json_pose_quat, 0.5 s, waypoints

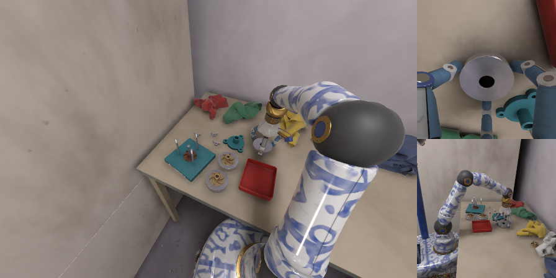R 508 -15 22, 0 0 -100, -24 97 0, 85, tips 0 -52 147, 45 26 147, -42 25 147. Base. Camera 19 163 553, 67 10 -73, 15 -99 0
{"arm": {"position": [0.508, -0.015, 0.022], "rotation": [0.002, -0.122, 0.993, -0.001], "gripper": 0.085, "thumb": [0.000, -0.052, 0.147], "index": [0.045, 0.026, 0.147], "middle": [-0.042, 0.025, 0.147]}, "base": [0.000, 0.000, 0.000]}

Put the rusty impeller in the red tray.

{"arm": {"position": [0.502, 0.002, 0.083], "rotation": [0.004, -0.121, 0.993, 0.000], "gripper": 0.093, "thumb": [0.000, -0.055, 0.147], "index": [0.047, 0.027, 0.147], "middle": [-0.047, 0.027, 0.147]}, "base": [0.000, 0.000, 0.001]}
